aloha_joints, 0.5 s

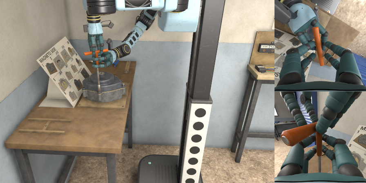R joints 29 34 -81 98 66 20 61, 425 84 1092, 52 86 1, 86 -52 1, 0, tips 18 -7 130, 19 3 130, -19 4 130, -19 -6 131. L joints 92 32 -99 109 -91 82 -168, 415 75 1149, -1 1 -100, -42 91 1, 24, tips 19 19 131, 19 -21 131, -19 -20 131, -19 20 131. Torso joints 923. Base. Camera 155 1162 1520, 5 -88 -47, -100 -6 0
[1.602, 0.565, -1.731, 1.905, -1.590, 1.436, -2.935, 0.21, 0.019, 0.019, 0.131, 0.019, -0.021, 0.131, -0.019, -0.020, 0.131, -0.019, 0.020, 0.131, 0.503, 0.586, -1.408, 1.714, 1.149, 0.356, 1.057, 0.00, 0.018, -0.007, 0.130, 0.019, 0.003, 0.130, -0.019, 0.004, 0.130, -0.019, -0.006, 0.131, 0.923, 0.000, 0.000, 0.000]

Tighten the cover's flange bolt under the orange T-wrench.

[1.633, 0.576, -1.692, 1.918, -1.550, 1.477, -2.361, 0.21, 0.019, 0.020, 0.131, 0.019, -0.020, 0.131, -0.019, -0.020, 0.131, -0.019, 0.019, 0.131, 0.504, 0.585, -1.409, 1.713, 1.148, 0.356, 1.058, 0.00, 0.018, -0.006, 0.130, 0.019, 0.001, 0.129, -0.019, 0.001, 0.130, -0.019, -0.001, 0.129, 0.923, 0.000, 0.000, 0.000]
